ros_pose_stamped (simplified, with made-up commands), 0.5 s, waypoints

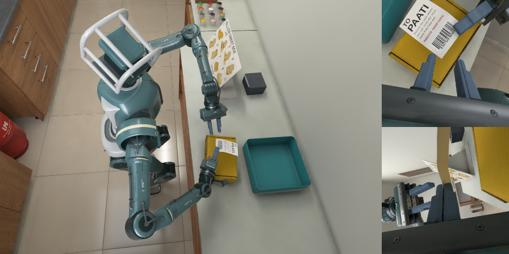R 383 -256 164, 53 84 -8, -2 -8 -100, 0. L 390 -174 201, 10 -58 -81, -99 -15 -1, 30. Base. Camera 123 -647 1142, 14 47 -87, 98 -19 6
right_pose: {position: {x: 0.3833, y: -0.2561, z: 0.1638}, orientation: {x: -0.708, y: 0.197, z: -0.197, w: 0.649}}
right_gripper: {position: 0.0000}
left_pose: {position: {x: 0.3901, y: -0.1738, z: 0.2015}, orientation: {x: 0.721, y: -0.621, z: 0.236, w: 0.197}}
left_gripper: {position: 0.0300}
base: {forward: 0.0000, left: 0.0000, turn_left: 0.000}

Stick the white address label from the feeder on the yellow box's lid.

right_pose: {position: {x: 0.3521, y: -0.2918, z: 0.1462}, orientation: {x: -0.712, y: 0.193, z: -0.191, w: 0.648}}
left_pose: {position: {x: 0.4356, y: -0.2668, z: 0.1875}, orientation: {x: 0.708, y: -0.641, z: 0.223, w: 0.196}}
base: {forward: 0.0000, left: 0.0001, turn_left: 0.000}
